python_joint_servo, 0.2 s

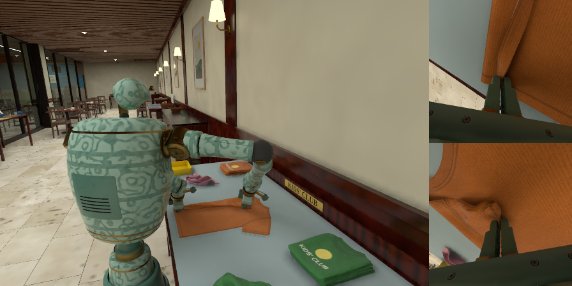R joints 40 88 -78 104 92 -22 102, 384 -445 24, 43 25 -87, -89 -3 -45, 5. L joints 65 -23 -116 84 93 -133 106, 283 -106 21, 46 27 -84, -73 -42 -54, 5. Torso joints 334. Base. Camera -826 -620 659, 94 25 -23, 25 -97 -3
right.servo_j([0.707, 1.532, -1.358, 1.824, 1.605, -0.384, 1.784])
right.gripper.move(0.005)
left.servo_j([1.129, -0.404, -2.017, 1.469, 1.615, -2.313, 1.849])
left.gripper.move(0.005)
torso.move(0.334)
base.move(0.000, 0.000, 0.000)

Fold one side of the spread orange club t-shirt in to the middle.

right.servo_j([0.713, 1.531, -1.353, 1.831, 1.570, -0.417, 1.837])
right.gripper.move(0.008)
left.servo_j([1.131, -0.384, -1.996, 1.490, 1.606, -2.292, 1.826])
left.gripper.move(0.008)
